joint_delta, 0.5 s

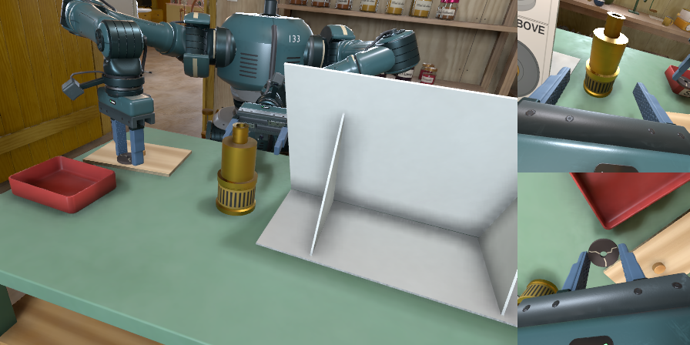R joints 113 52 -113 86 -76 87 78, 509 -328 71, 0 -1 -100, -73 -68 1, 45. L joints 102 8 -115 115 12 -76 -67, 497 -88 97, 90 -36 -25, -38 -93 0, 97. Torso joints 263. Base. Camera 1154 -183 364, -88 15 -45, 13 99 9

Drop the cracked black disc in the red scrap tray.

R502530481332498529306498 L500500500500501500500500 B500500500
